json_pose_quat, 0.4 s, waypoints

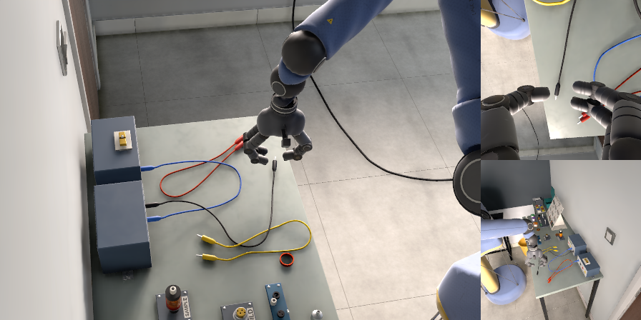R 325 -634 68, 0 0 -100, 92 -39 0, 35, tips 0 -30 159, 15 28 160, -15 28 160. Base. Camera 882 181 1248, -31 -55 -77, -90 42 6
{"arm": {"position": [0.325, -0.634, 0.068], "rotation": [0.001, -0.834, -0.552, -0.003], "gripper": 0.035, "thumb": [0.000, -0.030, 0.159], "index": [0.015, 0.028, 0.160], "middle": [-0.015, 0.028, 0.160]}, "base": [0.000, 0.000, 0.000]}

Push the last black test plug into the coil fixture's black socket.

{"arm": {"position": [0.318, -0.637, 0.028], "rotation": [0.003, -0.863, -0.505, 0.000], "gripper": 0.036, "thumb": [0.000, -0.031, 0.159], "index": [0.015, 0.029, 0.160]}, "base": [0.000, 0.000, -0.001]}
